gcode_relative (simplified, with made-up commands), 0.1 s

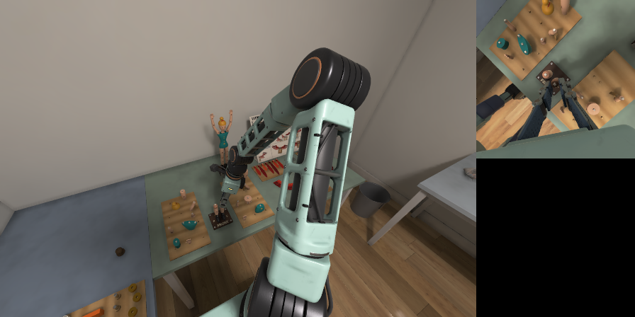R 453 -37 123, 14 24 -96, 87 -50 0, 19. Base. Camera -4 100 767, 70 -32 -64, -41 -91 0

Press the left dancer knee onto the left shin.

G91 G1 X-0.1 Y-0.3 Z1.4 A0.0 B0.0 C0.0 S0.2
